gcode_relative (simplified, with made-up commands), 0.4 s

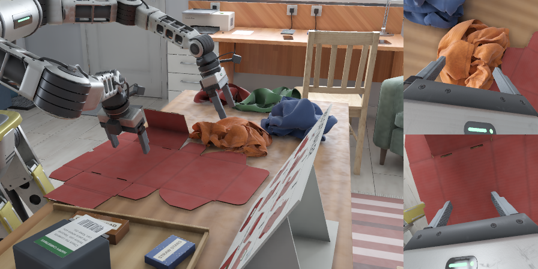R 360 7 53, 16 34 -93, 91 -41 0, 90. L 630 208 98, 39 -10 -92, -25 -97 0, 110. Base. Camera 579 -1168 534, -2 93 -35, 100 2 1

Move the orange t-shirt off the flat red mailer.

T2 G91 G1 X16.9 Y-6.8 Z-45.3
